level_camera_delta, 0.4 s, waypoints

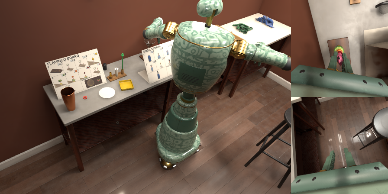R 993 1027 1524, 40 87 28, 58 0 -82, 30. L 206 1141 1976, 14 99 4, 24 0 -97, 15. Base. Camera 1289, 4 69 72, 100 -6 0

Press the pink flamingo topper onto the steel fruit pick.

R500500500 L500506500500500500485 B500500499
